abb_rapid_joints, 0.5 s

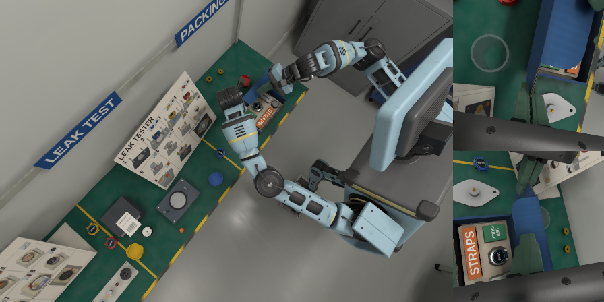R joints 129 18 -81 84 -101 63 -31, 645 39 201, 47 48 -74, 84 2 54, 0. L joints 124 19 -70 49 -86 96 -57, 681 150 150, 1 -33 -94, -100 -2 -1, 1. Torso joints 318. Base. Camera 489 521 1003, 12 -23 -97, -77 -64 6
T_ROB_R: MoveAbsJ [129.2,17.7,-80.8,83.6,-101.1,62.5,-30.7], vmax, fine, tool0;
T_ROB_R: g_MoveTo 0.0;
T_ROB_L: MoveAbsJ [124.0,18.9,-69.7,48.7,-86.3,95.7,-57.4], vmax, fine, tool0;
T_ROB_L: g_MoveTo 1.0;
Set_torso [318.0];
Set_base [0.0,0.0,0.0];

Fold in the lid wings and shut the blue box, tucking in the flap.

T_ROB_R: MoveAbsJ [133.5,19.9,-76.6,74.2,-85.6,78.1,-40.0], vmax, fine, tool0;
T_ROB_R: g_MoveTo 24.0;
T_ROB_L: g_MoveTo 0.0;
Set_base [0.0,-0.1,0.0];
